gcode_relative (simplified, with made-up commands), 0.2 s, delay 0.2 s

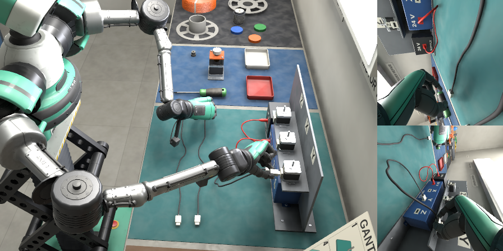R 664 -143 1008, 72 2 -69, 1 100 4, 2, tips 17 35 124, 16 59 125, 6 45 63, -10 43 56, -22 42 51. L 474 214 898, 1 81 -59, -100 0 -1, 14, tips 15 -26 124, 15 -67 125, 7 -44 75, -10 -40 66, -21 -39 60. Base. Camera 499 -865 1840, -6 73 -68, 100 7 0

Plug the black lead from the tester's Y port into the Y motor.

T1 G91 G1 X-1.2 Y-0.1 Z0.2 A1.5 B-0.6 C0.8 S0.0
T1 M100 (thumb) -2.1 -12.0 7.0
T1 M100 (index) -2.9 11.1 8.0
